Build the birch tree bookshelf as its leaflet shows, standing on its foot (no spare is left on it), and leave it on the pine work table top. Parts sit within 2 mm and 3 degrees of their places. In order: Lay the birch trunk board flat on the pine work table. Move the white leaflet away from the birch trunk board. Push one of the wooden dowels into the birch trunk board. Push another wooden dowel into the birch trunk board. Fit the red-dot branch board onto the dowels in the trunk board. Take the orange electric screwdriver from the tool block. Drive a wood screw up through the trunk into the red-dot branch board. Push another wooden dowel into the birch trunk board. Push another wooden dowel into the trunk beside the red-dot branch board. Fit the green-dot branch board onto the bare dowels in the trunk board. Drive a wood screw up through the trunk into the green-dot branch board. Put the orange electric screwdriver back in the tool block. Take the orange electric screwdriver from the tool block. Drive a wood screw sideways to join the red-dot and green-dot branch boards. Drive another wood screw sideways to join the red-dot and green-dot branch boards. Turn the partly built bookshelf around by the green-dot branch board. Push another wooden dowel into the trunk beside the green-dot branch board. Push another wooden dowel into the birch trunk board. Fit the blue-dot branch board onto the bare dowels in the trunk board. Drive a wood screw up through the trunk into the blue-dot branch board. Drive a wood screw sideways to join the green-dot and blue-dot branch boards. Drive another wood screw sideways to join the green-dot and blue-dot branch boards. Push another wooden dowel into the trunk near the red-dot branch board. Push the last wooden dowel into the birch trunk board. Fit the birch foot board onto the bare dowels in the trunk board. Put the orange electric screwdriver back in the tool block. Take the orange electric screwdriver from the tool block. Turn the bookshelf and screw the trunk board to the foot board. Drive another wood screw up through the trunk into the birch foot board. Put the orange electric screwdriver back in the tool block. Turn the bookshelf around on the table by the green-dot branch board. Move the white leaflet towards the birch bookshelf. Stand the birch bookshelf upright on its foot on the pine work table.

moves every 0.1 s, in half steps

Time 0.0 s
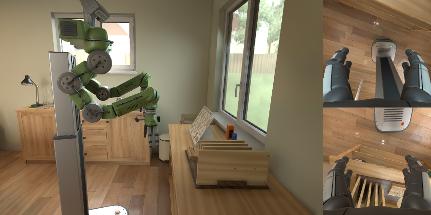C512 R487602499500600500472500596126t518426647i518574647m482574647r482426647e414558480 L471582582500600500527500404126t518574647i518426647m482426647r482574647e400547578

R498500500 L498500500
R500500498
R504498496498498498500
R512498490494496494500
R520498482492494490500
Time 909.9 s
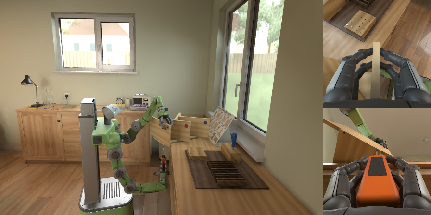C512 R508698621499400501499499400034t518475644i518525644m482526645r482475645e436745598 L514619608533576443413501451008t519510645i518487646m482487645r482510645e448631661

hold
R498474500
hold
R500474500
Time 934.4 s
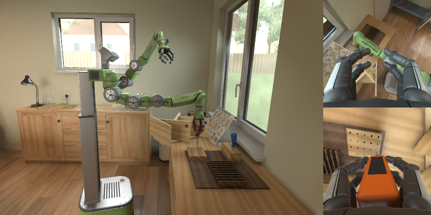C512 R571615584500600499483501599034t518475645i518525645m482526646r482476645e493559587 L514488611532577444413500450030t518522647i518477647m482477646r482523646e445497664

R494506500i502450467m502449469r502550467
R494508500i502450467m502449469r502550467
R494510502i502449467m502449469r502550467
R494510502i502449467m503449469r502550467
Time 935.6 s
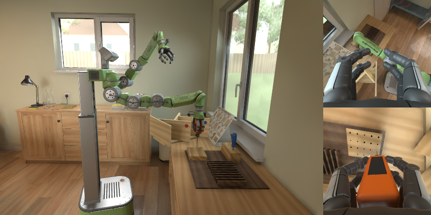C512 R571615584500600499483501598034t518475645i518525645m482526646r482476645e493560587 L514488611532577444413500450030t518522647i518477647m482477646r482523646e445497664

R496496502i503450467m503449469r503550467
R496490502i503449467m503449469r503550467
R494482502i503449467m503449469r503550467
R494474502i503449467m503449469r503550467
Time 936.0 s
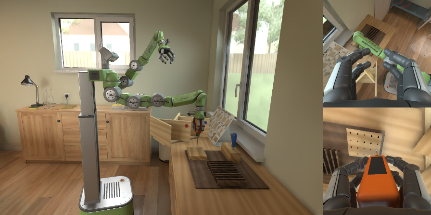C512 R571615584500600500483500599034t518475645i518525645m482526646r482476645e493559587 L514488610532577444413500450030t518522647i518477647m482477646r482523646e445497664

R494470500i503449467m503449469r503550468
R494468500i503449466m503449469r503550467
R492466502i503449466m503449469r503550467
R494464502i503449466m503449469r503550467
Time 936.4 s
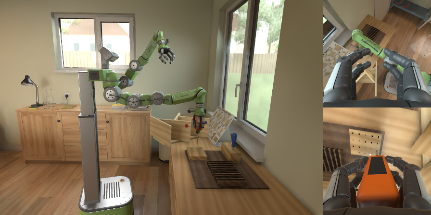C512 R571608584500600500483500599034t518475645i518525645m482526646r482476645e494555587 L514488611532577444413500450030t518522647i518477647m482477646r482523646e445497664

R494462502i503450466m503449469r503550467
R494464502i503450466m503449469r503550467
R494470502i503449466m503449469r503550467
R492480502i503449466m503449469r503550467
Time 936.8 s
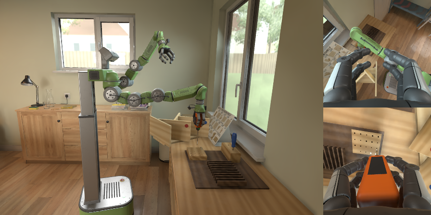C512 R571602584500600499483500599034t518475645i518525645m482526646r482476645e494550587 L514488611532577444413500450030t518522647i518477647m482477646r482523646e445497664

Ri503449466m503449469r503550467
R492494502i503449466m503449469r503550467
Ri503449466m503449469r503550467
Ri503449466m503449469r503550467
R492496498498500500500i503449466m503449469r503550467 L494498506
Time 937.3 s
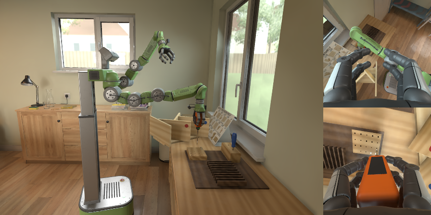C512 R571602584500600500483500599034t518475645i518525645m482526646r482476645e494549587 L514488610532577444413500450030t518522647i518477647m482477646r482523646e445497664

R486494480492504500500i503449466m503449469r503550467 L492496516492500496500
R478494458482508502500i503449466m503449469r503550467 L490494528484500492500
R470494438474512504500i503449466m503449469r503550467 L482498544478500488500
R466494426470514504500i503449466m503449469r503550467 L470500556476500486500
